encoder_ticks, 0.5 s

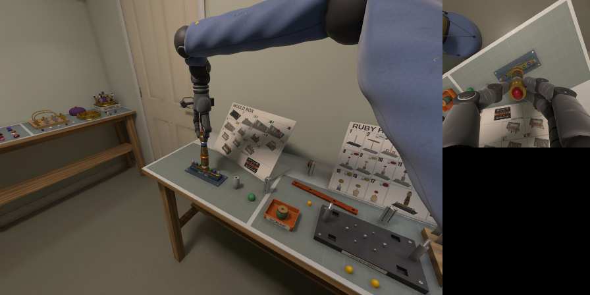R joints 126 3 -115 76 -78 40 135, 824 100 1062, 0 0 -100, 92 40 -1, 26, tips 0 -25 176, 15 23 178, -15 24 178. Torso joints 521. Base. Head 2 28. Camera 148 1 1364, 88 3 -47, 3 -100 0
3483,2086,741,2916,1158,2504,3590,26,0,-25,176,15,23,178,-15,24,178,521,0,0,2048,2070,2366

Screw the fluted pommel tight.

3503,2078,706,2925,1198,2530,3510,33,0,-29,176,15,28,178,-15,28,178,521,0,0,2048,2070,2366
